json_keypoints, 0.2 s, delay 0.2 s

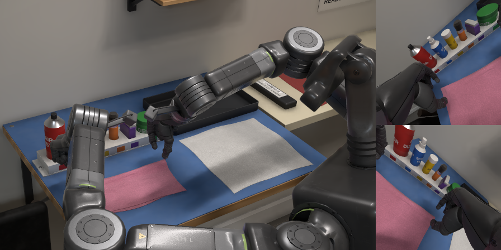R 582 2 55, 0 1 -100, 97 -26 0, 16, tips 15 24 124, 16 68 125, 6 43 74, -10 40 66, -21 39 60. L 651 197 55, 0 -2 -100, -94 33 -1, 26, tips 15 -18 124, 15 -75 125, 6 -43 74, -10 -40 66, -22 -39 60. Base. Camera -199 911 880, 52 -67 -53, -77 -64 5
{"right": {"points": [581.4, 0.9, 175.3, 564.0, 6.8, 55.4, 599.0, -2.7, 55.3], "thumb": [14.9, 24.5, 124.2], "index": [15.6, 68.4, 124.8], "middle": [6.5, 43.1, 74.4], "ring": [-9.8, 40.3, 66.3], "little": [-21.4, 39.1, 60.0]}, "left": {"points": [650.7, 198.8, 175.2, 629.0, 204.3, 55.0, 672.8, 189.1, 55.4], "thumb": [14.9, -17.9, 124.2], "index": [14.7, -75.2, 125.3], "middle": [6.4, -43.3, 73.8], "ring": [-9.8, -40.0, 66.1], "little": [-21.6, -39.0, 59.5]}, "base": [0.0, 0.0, 0.000]}

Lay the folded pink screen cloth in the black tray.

{"right": {"points": [582.7, -0.2, 175.1, 566.9, 6.0, 54.9, 602.0, -3.5, 55.3], "thumb": [14.5, 24.8, 124.6], "index": [14.9, 69.4, 125.6], "middle": [6.4, 43.2, 73.9], "ring": [-9.9, 40.6, 65.5], "little": [-20.8, 39.0, 59.2]}, "left": {"points": [650.6, 198.9, 175.0, 628.8, 204.5, 54.9, 672.8, 189.2, 55.2], "thumb": [15.1, -17.7, 124.2], "index": [14.6, -74.9, 125.3], "middle": [6.2, -42.8, 73.4], "ring": [-9.9, -39.9, 66.1], "little": [-21.5, -39.0, 59.6]}, "base": [0.1, -0.1, 0.000]}
